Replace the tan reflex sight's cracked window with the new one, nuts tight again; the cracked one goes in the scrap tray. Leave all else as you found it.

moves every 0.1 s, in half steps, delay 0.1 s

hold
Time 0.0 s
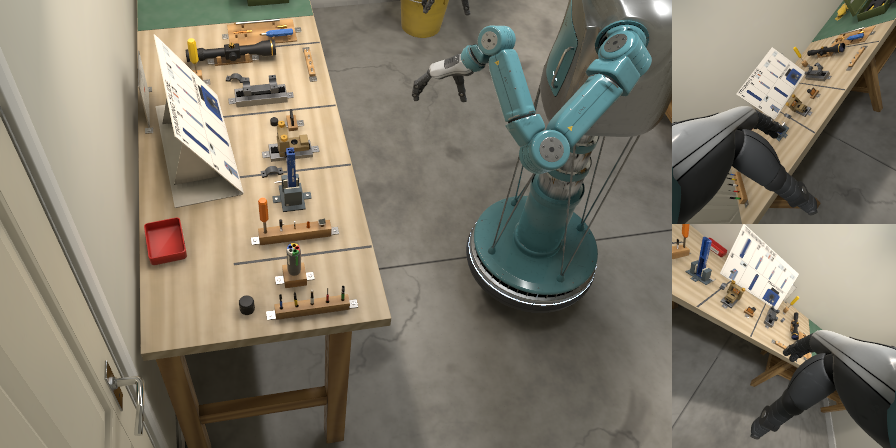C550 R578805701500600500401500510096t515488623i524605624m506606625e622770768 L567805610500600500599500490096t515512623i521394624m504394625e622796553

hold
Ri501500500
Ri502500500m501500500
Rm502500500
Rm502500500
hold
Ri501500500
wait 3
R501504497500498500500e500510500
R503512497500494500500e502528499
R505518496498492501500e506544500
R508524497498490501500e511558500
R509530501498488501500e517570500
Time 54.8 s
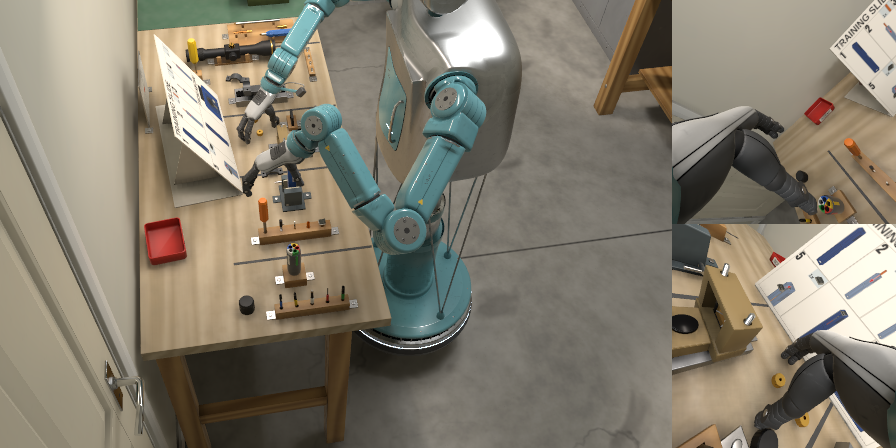C550 R445880649500600500423500436087t515496624i524597625m506598625e500802721 L468805531500600500598500518096t515512623i521394624m504394625e536796492

R500474500
R500458500
R501444497500496500500
R505438496500492500500
R509434490500484500500e491460516
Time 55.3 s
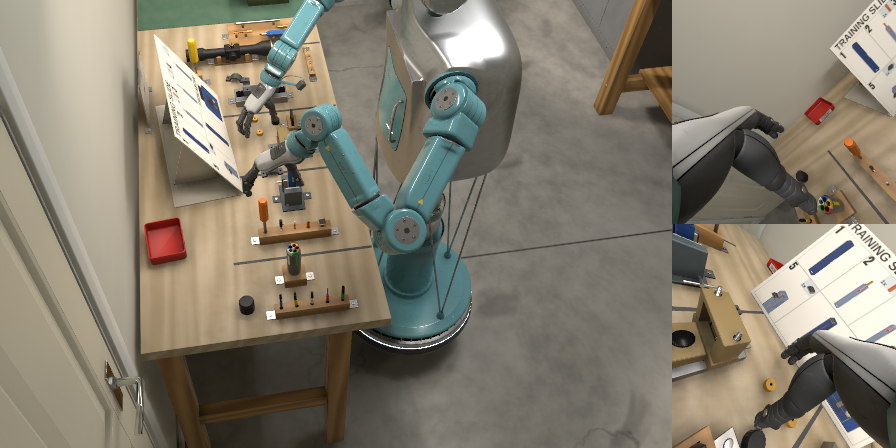C550 R446870649500600500424500435087t515496624i524597625m506598625e499797724 L468805531500600500598500518096t515512623i521394624m504394625e536796492

R516436486500476500500
R521440480500466500500
R527448474500456500500
R536460464500442500500
R542474458499430498500
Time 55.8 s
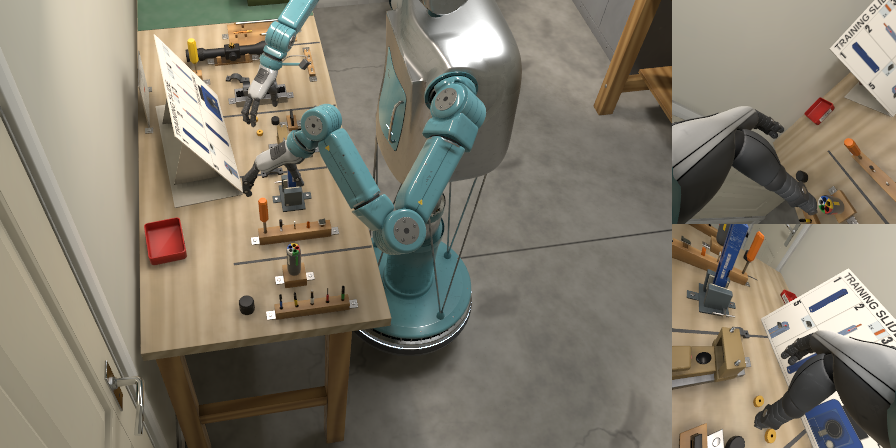C550 R451855644499600500447500415087t515496624i524597625m506598625e496788726 L468805531500600500598500518096t515512623i521394624m504394625e536796492

R545488454499424498500
R545502454500424500500
R541514460500432500500
R534522469500446500500
R521530482500466500500
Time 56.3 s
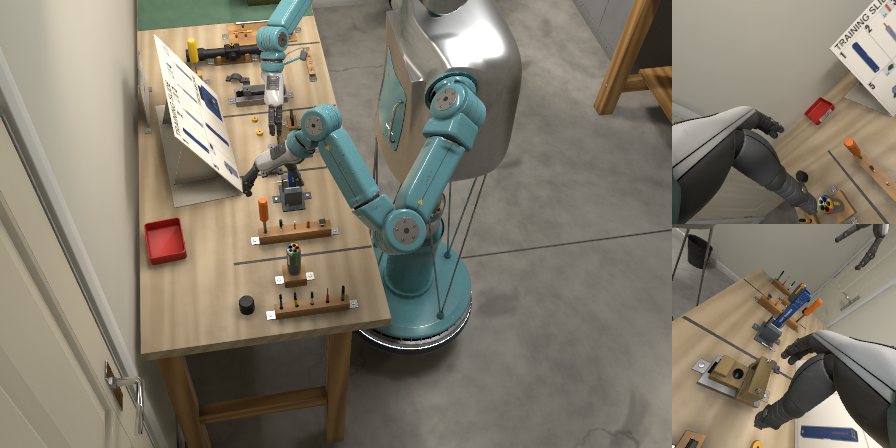C550 R462854633500600500508500400087t515496624i524597625m506598625e489790717 L468805531500600500598500518096t515512623i521394624m504394625e536796492

R509534490500484500500
R503534497500494500500
R502532499
R500530500
R500524500
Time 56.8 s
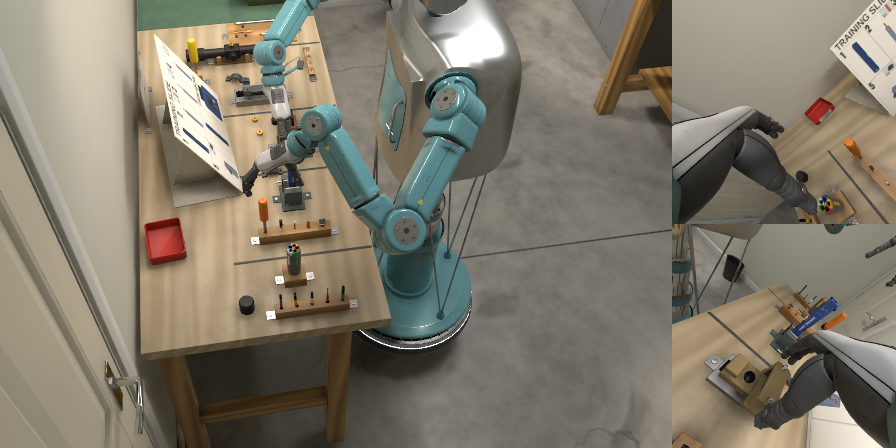C550 R464862631500600500519500402087t515496624i524597625m506598625e489795714 L468805531500600500598500518096t515512623i521394624m504394625e536796492

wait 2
R498500501
hold
Rt500501500i500498500m500498500
Rt500507500i500492500m500493500
Rt500512500i500489500m500488500
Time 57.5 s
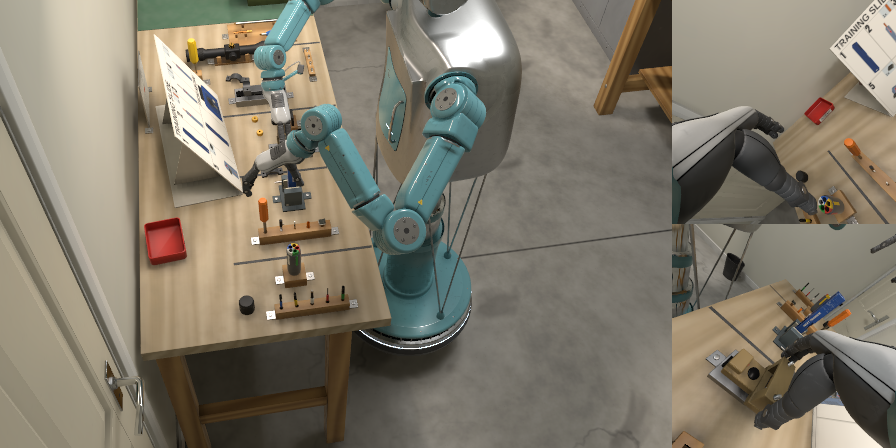C550 R464865631500600500519500402086t515496624i524597625m506598625e489796714 L468805531500600500598500518096t515512623i521394624m504394625e536796492

Rt500511501i499495501m500495500
Rt500499500i500499500
Rt500498500m500497500
Rt501520499i499489500m500489499
Rt503543492i498478498m499479496
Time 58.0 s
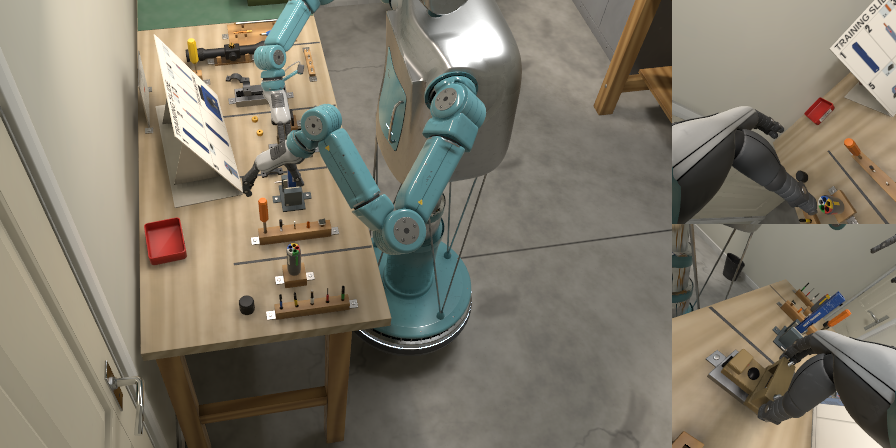C550 R464865631500600500519500402071t515504625i524589625m506589625e489796714 L468805531500600500598500518096t515512623i521394624m504394625e536796492

Rt505556483i498471496m499473493
Rt504551485i498474496m499475493
Rt503545488i499475497m500477495
Rt502538492i499479498m500480496
Rt501530495i499483499m500484498
Rt501522497i499488499m500488498
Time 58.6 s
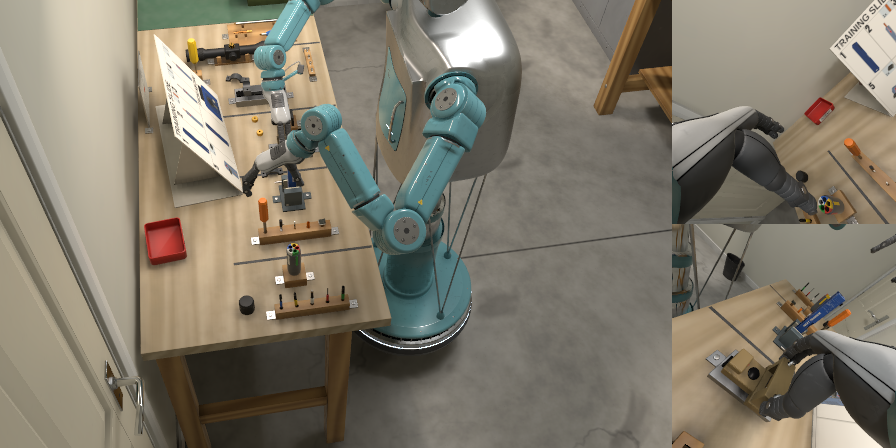C550 R464865631500600500519500402063t515508625i524587626m506587625e489796714 L468805531500600500598500518096t515512623i521394624m504394625e536796492

Rt500514499i500492500m500492499
R500492500t500509500i500495500m500495500
R500484500t500507500i500496500m500496500e497486503
R500472500t500507500
R500462500t500511500i500494500m500494499
